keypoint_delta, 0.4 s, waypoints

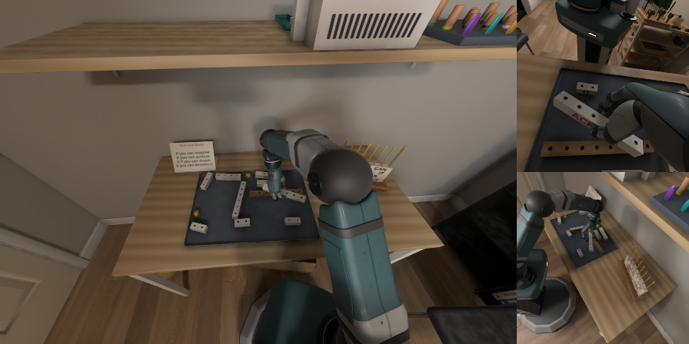R 105 600 415, 43 89 14, -36 31 -88, 20, tips 15 29 124, 24 64 125, 6 64 125. Base. Head 26 49. Camera 1437, 0 75 66, 100 0 0

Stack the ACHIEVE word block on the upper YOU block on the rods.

R529500521535481468530483513t501510498i499495499m500495499 B500500500
